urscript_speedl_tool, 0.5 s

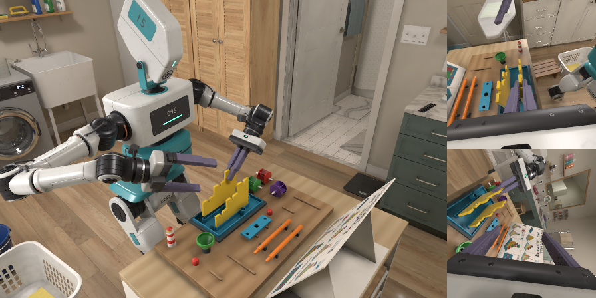R -73 543 772, 87 35 34, 44 -86 -24, 112. L -2 675 956, -50 68 -54, -73 -1 68, 8. Camera 832, -2 51 86, 100 3 0

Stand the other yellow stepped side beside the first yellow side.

speedl(in_tool([0.000, 0.000, 0.000, 0.00, 0.00, 0.00]), a=5) # right
rq_move(31) # right
speedl(in_tool([-0.014, 0.000, 0.009, 0.00, 0.00, 0.00]), a=5) # left
rq_move(255) # left
